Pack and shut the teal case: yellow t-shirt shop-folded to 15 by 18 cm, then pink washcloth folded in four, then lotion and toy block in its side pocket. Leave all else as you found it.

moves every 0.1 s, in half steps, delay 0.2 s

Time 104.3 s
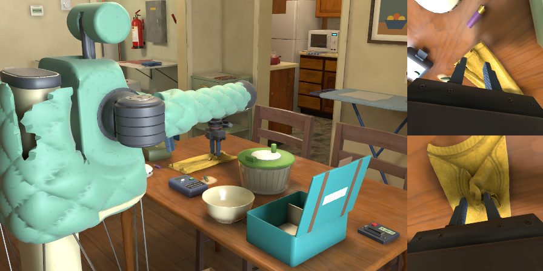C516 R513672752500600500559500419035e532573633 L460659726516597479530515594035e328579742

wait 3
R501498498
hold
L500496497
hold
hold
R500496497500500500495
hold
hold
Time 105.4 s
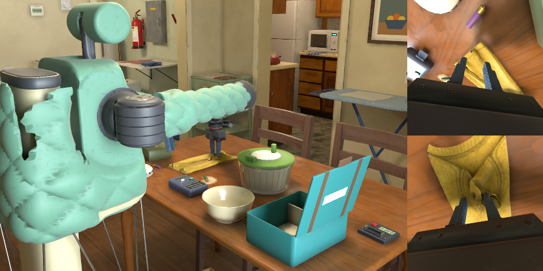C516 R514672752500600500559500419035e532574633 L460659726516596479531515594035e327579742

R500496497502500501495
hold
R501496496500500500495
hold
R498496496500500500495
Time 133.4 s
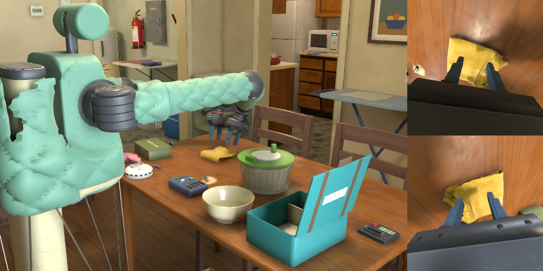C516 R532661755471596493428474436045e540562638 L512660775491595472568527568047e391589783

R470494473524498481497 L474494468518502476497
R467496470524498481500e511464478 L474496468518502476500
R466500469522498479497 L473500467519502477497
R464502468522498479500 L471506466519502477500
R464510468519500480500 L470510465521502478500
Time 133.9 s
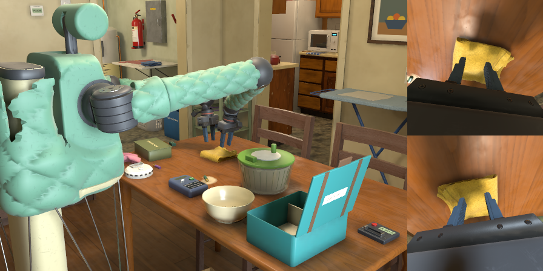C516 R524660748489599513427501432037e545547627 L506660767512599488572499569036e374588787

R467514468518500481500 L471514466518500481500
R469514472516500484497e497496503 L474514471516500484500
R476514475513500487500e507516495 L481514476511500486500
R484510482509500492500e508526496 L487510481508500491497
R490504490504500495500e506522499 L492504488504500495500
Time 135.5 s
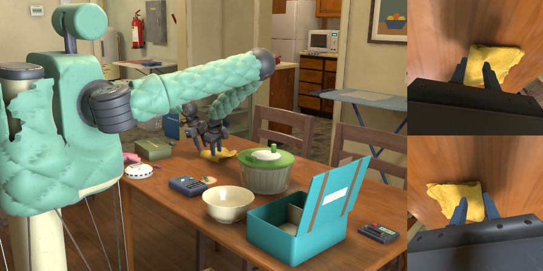C516 R514667740506595529432525431034e547545623 L498667759530595504573475564033e362590788

R502520501497492500500 L502522501502508501500
R502518501 L503518500502504501500
R503518500 L503518500
R501514498e500534510 L503514500
R501512498e506544499 L501514498
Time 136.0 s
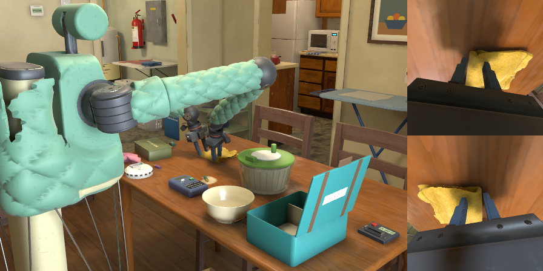C516 R515674741504596528437524426034e547552624 L499674760528596503577476559033e364593788

R498508499e506546499 L500510497
R500508497e507546495 L498506496
R500502497 L498502499
R500502497 L498500499
hold
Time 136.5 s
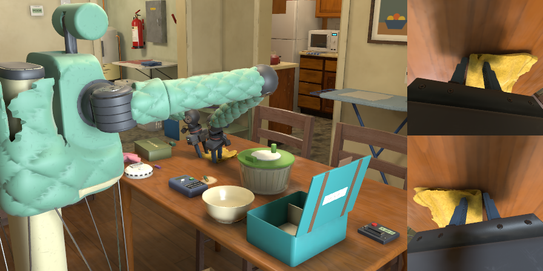C516 R515677741504596528437524426034e549559622 L499677760528596503577476559034e364594788

hold
R500498497
hold
R500498497500500500495 L500498497500500500495
R501498498 L503498500
R503498503500500500493 L504498501500500500493
R503498503500500500493 L504498501500500500494
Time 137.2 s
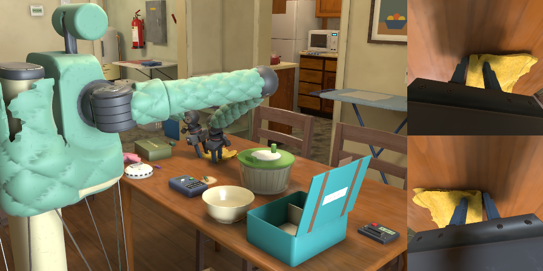C516 R515677741504596528437524426034e549559623 L499677760528596503577476559034e364594788

R503498503 L504498501500500500493
R504498501501500498495 L504500501500500500494
R503498500 L503500500500500500493
R502500501500500500494 L504500501
R503500503 L505500504500500500495
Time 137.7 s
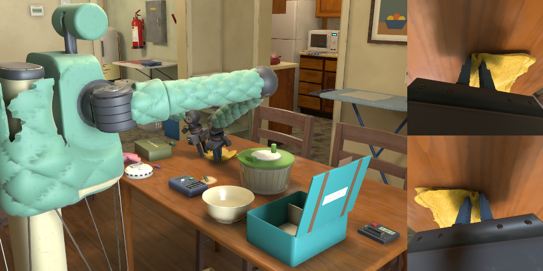C516 R516677742505596528437525427018e549559623 L500677761528596503577475559014e365594787

R503500503500500500496
R503500503 L503502500500500500497
R503502500500500500497
R501502498 L501502498
hold
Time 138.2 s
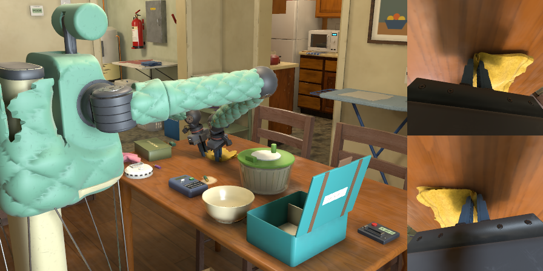C516 R517677744505596528437525426007e548559624 L501677762529596503577475559009e365594787

L501502498502500501497
R501502498500500500497
hold
hold
hold
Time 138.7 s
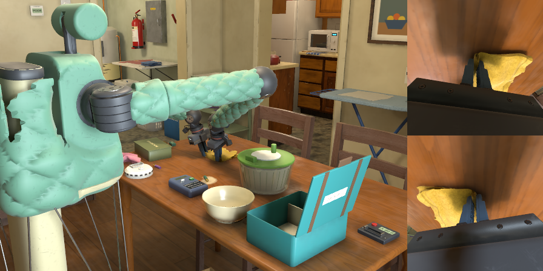C516 R517677744504596528437525426007e548559624 L501677762528596503577475558008e366594787

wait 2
R501494498499502502500 L501494496499498502497
R503484500497502503500 L501484496496498502500
R506470502498504506500 L501470498495496503500
R507458504498504506500 L502460501493494505500
R507452504495504506500 L504452501495496506500
R507452504495502506500 L506452502495500506500
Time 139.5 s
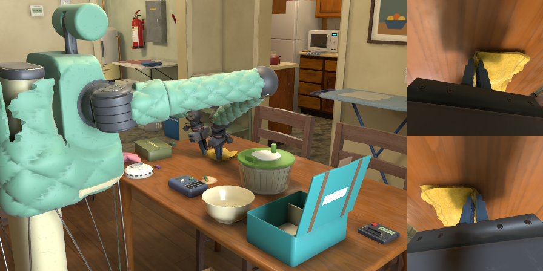C516 R519672745502596526434521428007e549558622 L502672762526597501576479561007e366592788

R511452506495500506500 L511452506495500506500e524484499
R512456507495500506500 L511454509495500506500e527484499
R509456508496500505500 L511456509496500505500e524484499
R509456505495500503500 L509454508496500505500
R509452505495500503500 L508452506495500506500
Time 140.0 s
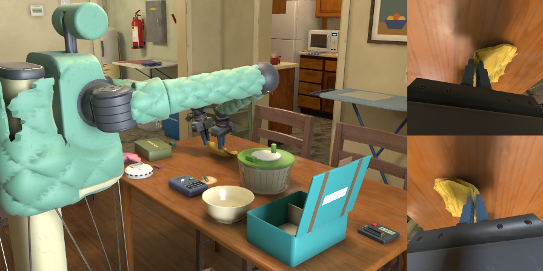C516 R521661747497598522433514427007e549555621 L504661764521598496577486562007e369587788

R506454502496500505500 L505454504495500506500
R503454500496500505500 L503454503496500505500
R503454500496500505500e494494511 L503454500497500503500
R503452500496500505500 L503452500497500503500
R503452500497500503500 L501452498496500505500
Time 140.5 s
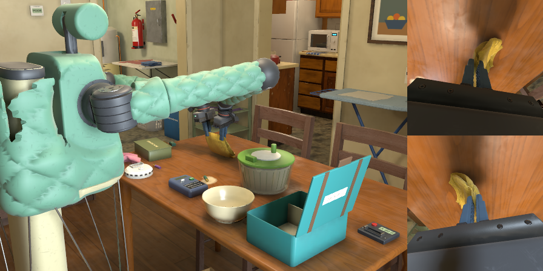C516 R523649748493598518432508427007e549550621 L506649766517598492577491563007e371582788

R501452498497500503500 L503452500
R501454498497500503500 L501452498497500503500e520484498
R501454498496500505500 L501452498497500503500
R501452498 L500452497496500505500
R500454497497500503500 L500458497
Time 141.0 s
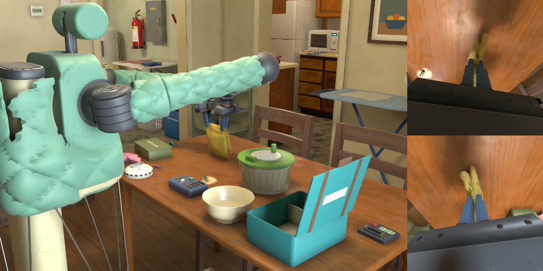C516 R523637749490598515432504427007e548545620 L506637767514598490578495563007e373577789

R500460497496500502500 L500460497497500503500
R500470497 L500468497
R498480496499500502500 L500478497499500502500
R500488497 L500488497
hold
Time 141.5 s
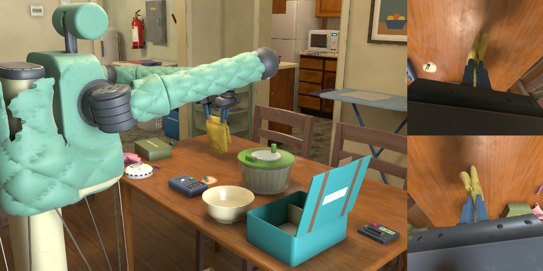C516 R523629749488598513432502427007e548542619 L506629767512598488578498563007e374574789

hold
hold
hold
hold
hold
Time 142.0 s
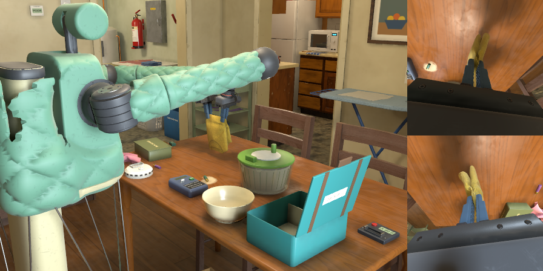C516 R523629749488598513432501427007e548542619 L506629767512598488578498563007e374574789

hold
R493494484500496500500 L490494484500496500500
R484492472500494500500 L480492468500492500500
R476488457500490500500 L468488450500490500500e492500501
R469486446500486500500 L461486437499486502500e485496503
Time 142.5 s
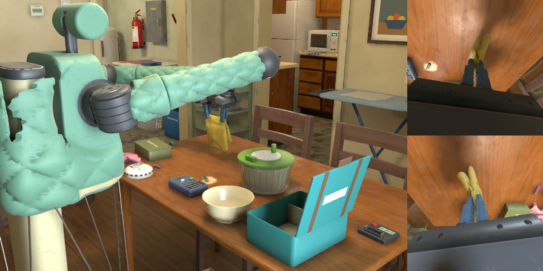C516 R522628746488598513434501425007e549541617 L505628764513598488576498565007e372574789

R467484439500484500500 L458484432499484502500e485494503
R467490439499484502500 L458488432499486502500
R470486442499484502500 L462484433500486500500
R470492442499484502500 L462494433500484500500
R470492442500484500500e509498476 L464494431500484500500
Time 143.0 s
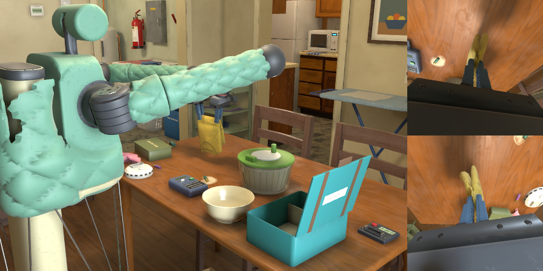C516 R514626732486598511444502417007e552538607 L494625747514598490567498574007e365572790

R470494442500484500500 L462494430499484502500
R472496443500484500500 L463494428499484502500
R473500442499482502500 L465498430499482502500
R473498442499480502500 L468498429500482500500
R473498442500482500500 L468498429500482500500e515502497
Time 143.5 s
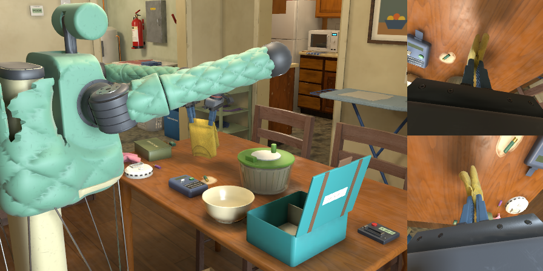C516 R506625717485598509457502410007e555536597 L484625729515598492555498584007e363572790

R473498442500482500500 L469496428500482500500e521500497
R474496440500480500500 L467496426499480502500e523502498
R476500441500480500500 L469500425499480502500e528504497
R476496441500482500500 L470498426499482502500
R476496441497482500500 L470496426500482500500
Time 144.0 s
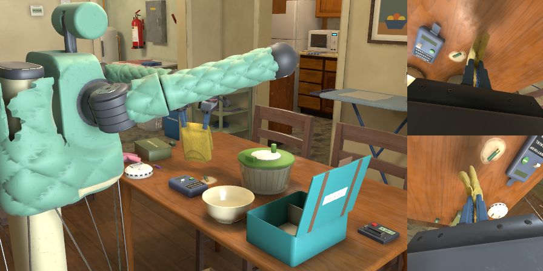C516 R499625702484598507473502404006e557536587 L476625711517598494540498592007e367571790

R477496443497480500500e506502477 L472498427500482500500
R479498447500482500500 L476498431500484500500
R484498453500486500500 L480498439499486502500
R488500464500488500500 L484498453499488502500
R490498474500492500500 L488498467500492500500
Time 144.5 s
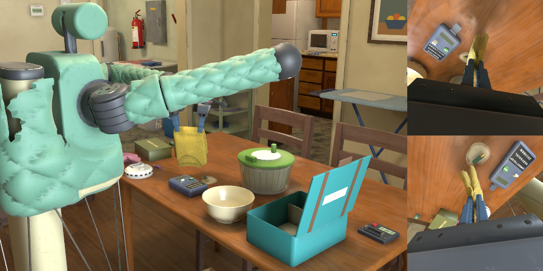C516 R494625689483598504488502401006e559536579 L470625693517598497525498597007e377571788

L493498484500496500500
hold
hold
R498496499500498500500
hold
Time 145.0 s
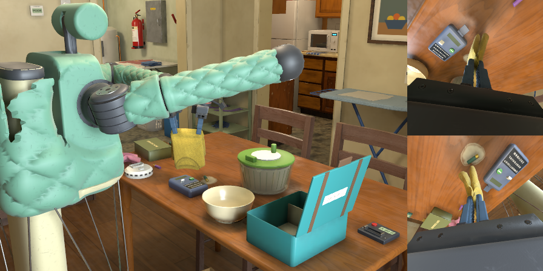C516 R493625686483598503492502400006e559536577 L468625689517598498522499598007e380572788

L498494496
R498488499e499496507 L498486496e501492498
R498474499e499482507 L500476497e500480500
R497462497e501472506 L498464499e500470500
R498452496e502468504 L498452499e500464500
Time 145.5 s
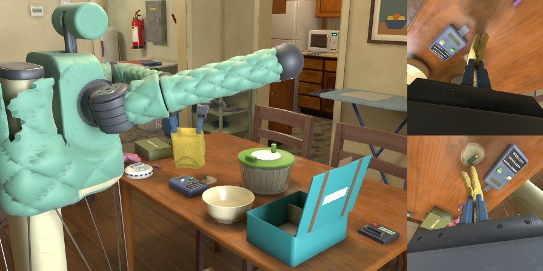C516 R493623686483598503492502400006e559534577 L468623689517598497522499598007e380569787

R500448497e502464504 L498446499e500460500
R500448500e501462506 L500448497e500458500
R498456499e502466507 L500456497e500464500
R498456499e502468507 L498456499e500464500
R498452499e502464507 L498452499e500460500
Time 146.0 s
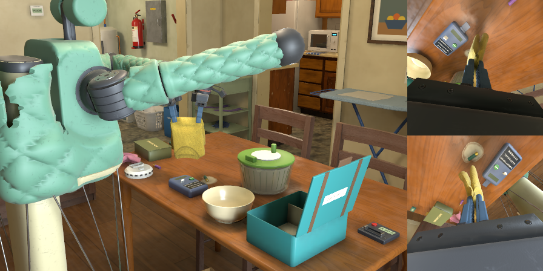C516 R493611685483598503492502400006e559522576 L468611689517598497522499598007e380558787

R500454497e502462507 L497454497e500460500
R498450496e501462506 L497450497e500460500
R500454497e501466506 L498454499e500462500
R498460499e502470507 L500460497e500466500
R498458499e501468508 L500458497e500466500
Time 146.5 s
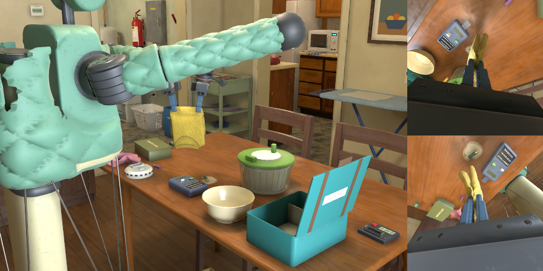C516 R493599685483598503492502400006e559511576 L468599689517598497522499598007e380546788

R498456499e502466507 L500456497e500464500
R500452497e501464506 L497452497e500460500
R498456496e502466507 L497456497e500464500
R497458497e502468507 L498458499e500464500
R498464499e502470510 L500464497e500468500
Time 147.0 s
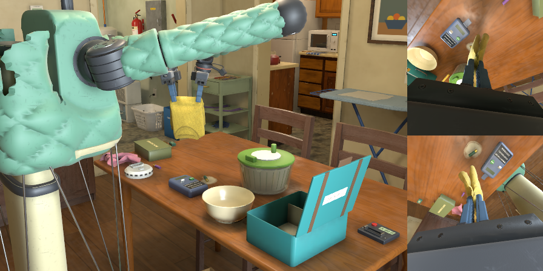C516 R493588685483598503492502400006e559500576 L468588689517598497522499598007e380535788

R500472500e502478510 L500472497e500474500
Re502492507 L497486497
L498494499
hold
hold
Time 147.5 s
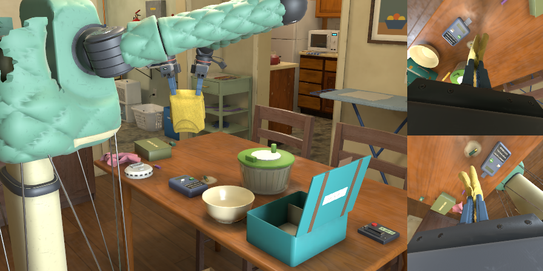C516 R493583686483598503492502400006e559493577 L468583689517599497522499598007e380529788

R498494496
hold
B500497500
B500490500
B499481500
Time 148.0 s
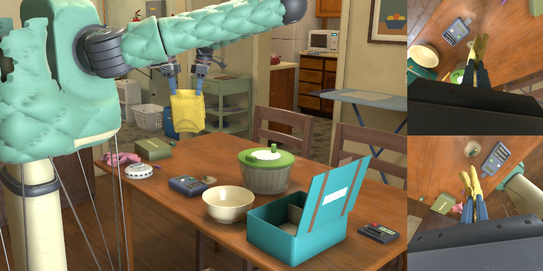C516 R493583685483598503492502400006e559493576 L468583689517598497522499598007e380529787

B499473500
B498464500
L502496491 B498457500
B498452500
B498447500
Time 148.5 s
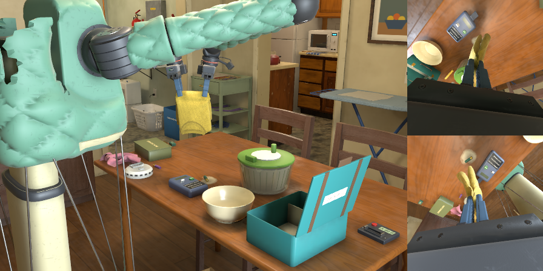C516 R503583672483598503492502400006e569493562 L478583676517598497522499598007e391529774

B497442500
B497440500
B498438499
B498437499
B497440499
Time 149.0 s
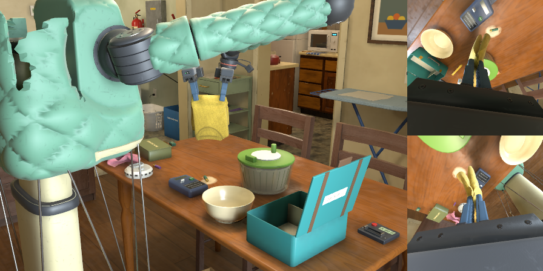C516 R520582649483598503492502400006e587493539 L496583653517598497522499598007e408529750

B497442500
B498448500
B498453500
B498459499
B498466500
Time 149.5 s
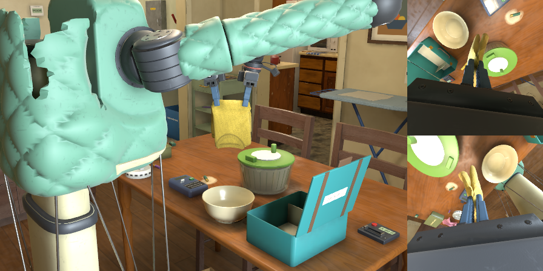C516 R539583625483598503492502400006e604493516 L514583629517599498522499598007e425529727

B499474500
B500482500
hold
hold
hold
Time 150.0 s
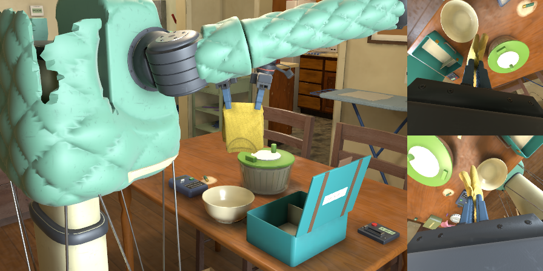C516 R546583615483598503492502400006e611493507 L522583619517599498522499598007e432529718

hold
hold
hold
hold
E488502
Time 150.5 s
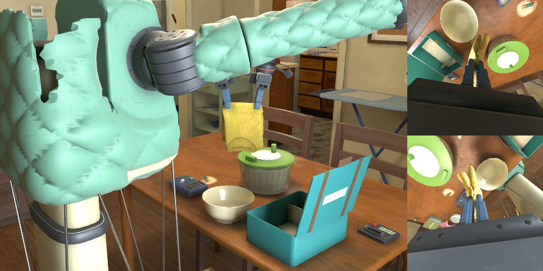C516 R546582616483598503492502400006e611493507 L521583620517598497522499598007e433529718

E461507
E427513
E397519
E383521
E389520
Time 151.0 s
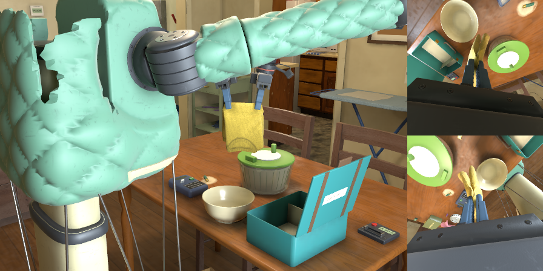C516 R546583616483598503492502400006e611493507 L521583620517598497522499598007e433529718

E415516
hold
hold
hold
hold
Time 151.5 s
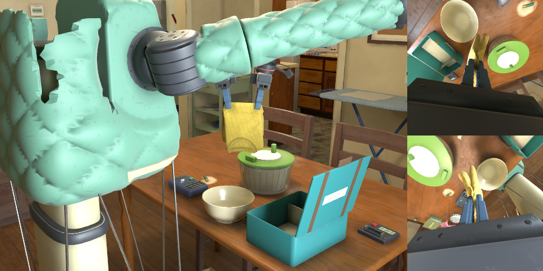C516 R546583616483598503492502400006e611493507 L521583620517598497522499598007e433529718

hold
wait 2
R502498488498496500500 L502498486498496500500
R509500478498492500500 L509500470498492500500
R515502468496486500500 L515502454496486500500
R521502460494482500500 L519502440496482500500
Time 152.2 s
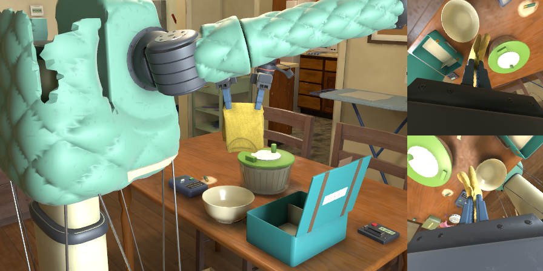C516 R546583614483598502495501400006e612494505 L522583617517598497520500598007e436530717

R523504457494480500500 L521502436494480500500
R521504454494480498500 L523504437494480500500
R519506454494480498500 L521506438494480498500
R519506456494482500500 L519506440494480498500e559516477
R519508456492480500500 L519508440492480500500e559516473
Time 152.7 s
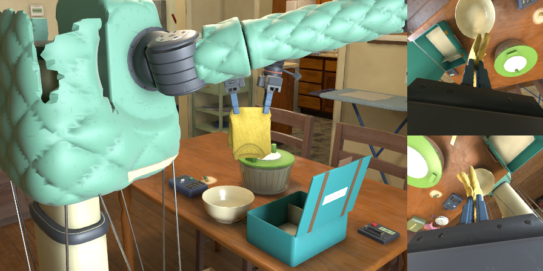C516 R552584603484598494512496401006e613496497 L528584602518598495503504600007e453533712

R519508456492480498500 L521508438492480500500
R519510456494480498500e500506480 L523510441494480500500
R521510456494482500500 L523510443494482498500
R521508456492482500500 L521510442494482498500
R519510458492482498500 L521508442494482498500
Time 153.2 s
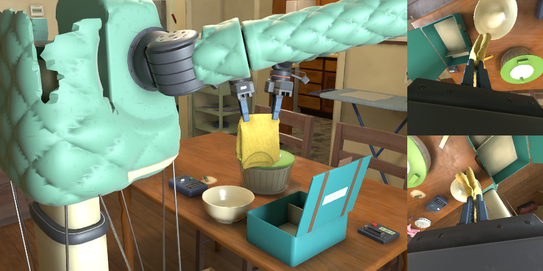C516 R558588592486598486528490405006e613497488 L534588586520598493485510598007e471537703

R519510458492484496500 L523510443492484498500
R521512456492484496500 L525512443492486496500
R521514456492486496500 L523514443492486496500
R521516454494486496500e501506478 L523514443492486496500e541530467
R521516454494486496500 L525516443492486496500e541526461
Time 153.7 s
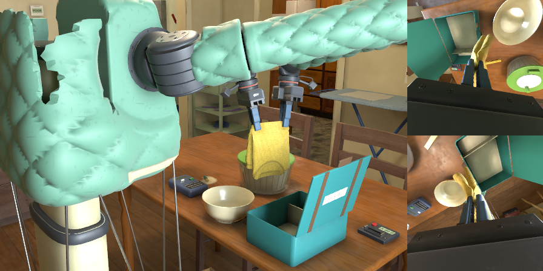C516 R565591580490597477541483411006e613499481 L542591571523597490471516594007e485544693

R521516454492486496500 L527518443492486496500
R521518456492486496500 L525520445492486496500
R521520454492486496500 L525520445492486496500
R521520454492486496500 L525520445494486496500
R521522454492486496500 L525522443494486494500
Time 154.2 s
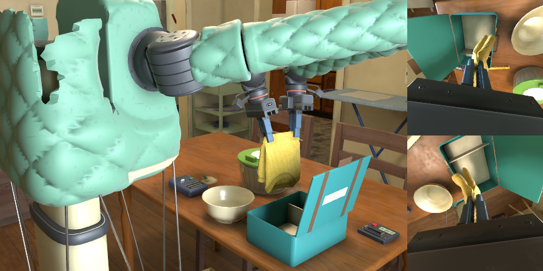C516 R571597568497596471552476418006e613501473 L550597556527595487460524589007e496552682

R521524452492486496500e499512476 L527524443492486494500
R521524454494488496500e497510478 L527524447492488496500
R519520458494488496500 L525522451492488496500
R517518464494488496500 L521520456494490496500e519528466
R513514472494492496500 L515514470496492498500e515516472
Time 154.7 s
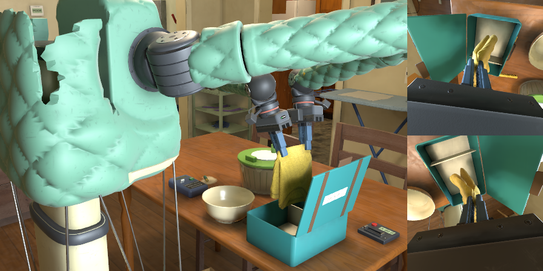C516 R577603557503594465559471425006e612503467 L557603543532594485452529583007e503560672

R508508482496494496500 L511508478496494498500
R502502492 L504504490
L498500496
hold
hold
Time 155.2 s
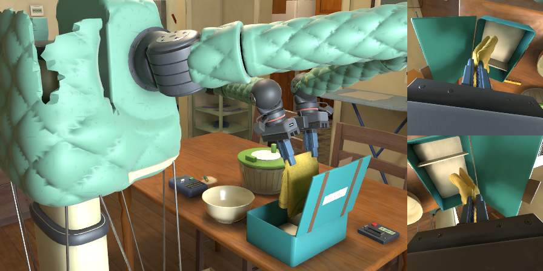C516 R580606552507593463562467429006e611504463 L561607537534593484448533579007e507564665

hold
hold
L496496500
L494496500
hold
hold
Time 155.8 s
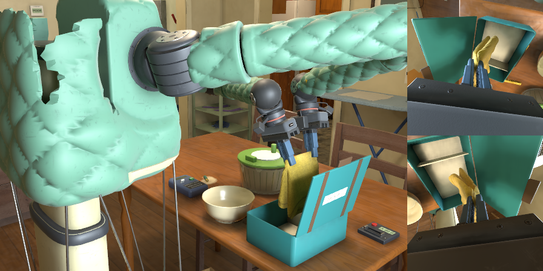C516 R580606551507593463562467429006e611504463 L560606537534593484448533579007e507564665

hold
hold
hold
hold
hold
